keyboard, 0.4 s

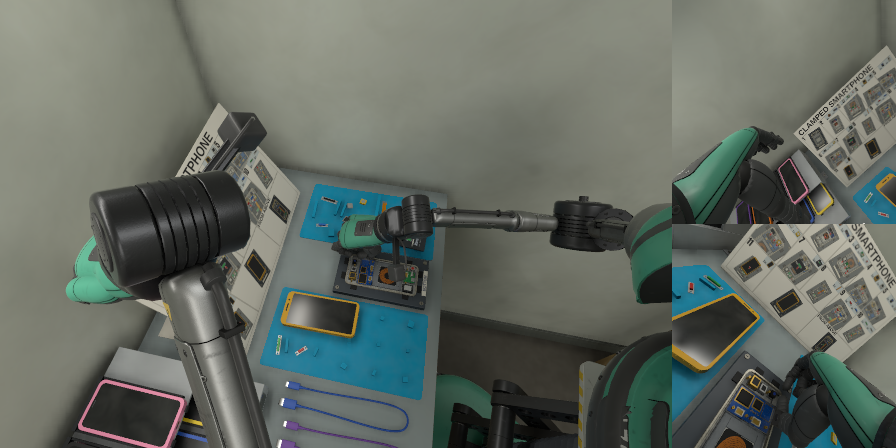R 37 735 399, 2 99 11, -98 0 21, 1, tips 18 35 107, 18 59 108, 6 43 74, -10 40 66, -21 39 59. L -181 364 162, 0 100 0, 94 0 -35, 96, tips 15 12 123, 21 -106 124, 4 -106 125, -13 -107 122, -28 -104 102. Base. Camera 1617, -1 84 55, 100 1 0

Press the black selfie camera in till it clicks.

R> a10 f4 s3 k4 j6
